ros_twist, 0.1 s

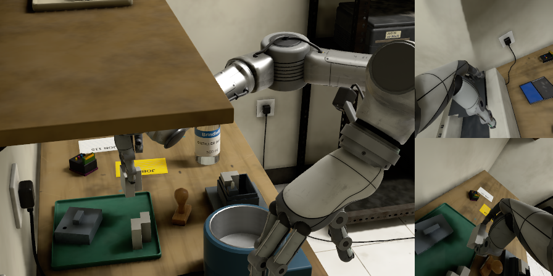R 644 -641 125, 0 0 -100, -25 -97 0, 36, tips 12 11 134, 17 80 135, 7 47 76, -11 44 68. L 673 -27 318, 0 0 -100, -100 0 0, 104, tips 9 10 133, 25 -112 135, 6 -113 135, -11 -113 131. Base. Camera 1039 397 773, -44 -77 -47, -87 49 0

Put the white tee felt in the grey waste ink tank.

right_twist: {linear: {x: -0.042, y: 0.017, z: 0.061}, angular: {x: 0.01, y: -0.02, z: 0.70}}
right_gripper: {position: 0.021}
right_thumb: {thumb_x: 0.000, thumb_y: 0.000, thumb_z: 0.000}
right_index: {index_x: 0.000, index_y: 0.000, index_z: 0.000}
right_middle: {middle_x: 0.000, middle_y: 0.000, middle_z: 0.000}
right_ring: {ring_x: 0.000, ring_y: 0.000, ring_z: 0.000}
left_twist: {linear: {x: 0.000, y: 0.000, z: 0.000}, angular: {x: 0.00, y: 0.00, z: 0.00}}
left_gripper: {position: 0.104}
left_thumb: {thumb_x: 0.000, thumb_y: 0.000, thumb_z: 0.000}
left_index: {index_x: 0.000, index_y: 0.000, index_z: 0.000}
left_middle: {middle_x: 0.000, middle_y: 0.000, middle_z: 0.000}
left_ring: {ring_x: 0.000, ring_y: 0.000, ring_z: 0.000}
cmd_vel: {linear: {x: 0.000, y: 0.000}, angular: {z: 0.00}}
